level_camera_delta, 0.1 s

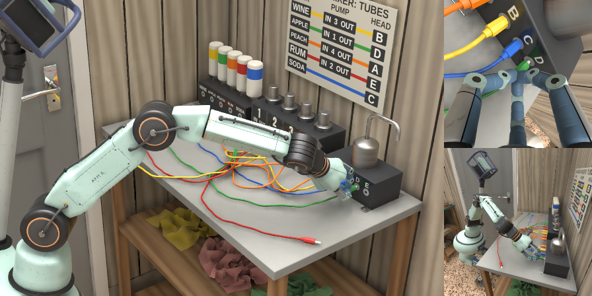R 343 920 1478, 58 68 45, 79 -32 -53, 0, tips 0 -9 144, 5 3 143, -9 4 144. Base. Camera 975, 1 48 88, 100 -1 0

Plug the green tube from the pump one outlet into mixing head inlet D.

R504498502504500503500t500500500i501500501m503500499 B500500500
